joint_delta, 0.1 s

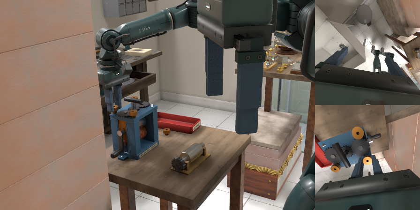R joints 94 36 -107 56 -79 79 62, 597 -320 164, 0 0 -100, 69 73 0, 24. L joints -27 132 33 84 127 -92 17, 454 382 414, 0 0 -100, 0 -100 0, 110. Torso joints 418. Base. Camera 577 769 561, -10 -93 -35, -99 12 -4

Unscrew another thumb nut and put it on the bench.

R493503517502486502232476 L500500500499500500500500
